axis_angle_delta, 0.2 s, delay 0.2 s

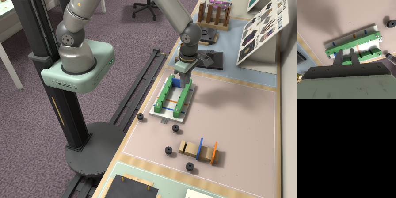R 543 0 94, 0 0 -100, -30 -96 0, 24. Camera 661 -758 754, -25 66 -71, 94 33 -2

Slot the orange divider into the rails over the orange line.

position: 6.1 -9.3 0.1; rotation: 0.00 0.01 -1.00 27.2; gripper: 2.7
